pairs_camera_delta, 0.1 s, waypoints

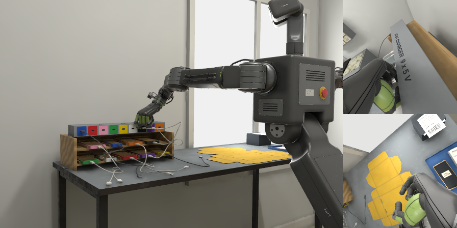R 549 -44 1874, -73 43 -53, -5 74 67, 8, tips 17 30 107, 18 64 108, 6 44 74, -10 40 66, -21 39 59. L -138 78 1596, -13 99 7, 74 5 67, 1, tips 13 -36 105, 18 -59 108, 6 -45 62, -10 -43 56, -22 -42 51. Base. Camera 303, 1 -100 -5

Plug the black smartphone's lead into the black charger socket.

R: position x=+1 y=-1 z=+1 rotation rx=+0.1 ry=+0.0 rz=+0.0 grip=+1 thumb thumb_x=+0 thumb_y=+0 thumb_z=+0 index index_x=+0 index_y=+0 index_z=+0 middle middle_x=+0 middle_y=+0 middle_z=+0 ring ring_x=+0 ring_y=+0 ring_z=-1 little little_x=+0 little_y=+0 little_z=+0 | L: position x=+6 y=+1 z=-10 rotation rx=+0.3 ry=+6.0 rz=+0.3 grip=-1 thumb thumb_x=+7 thumb_y=-15 thumb_z=-8 index index_x=+4 index_y=+18 index_z=-11 middle middle_x=+0 middle_y=+0 middle_z=+0 ring ring_x=+0 ring_y=+0 ring_z=+0 little little_x=+0 little_y=+0 little_z=+0 | base forward=+0 left=+0 turn_left=+0.0
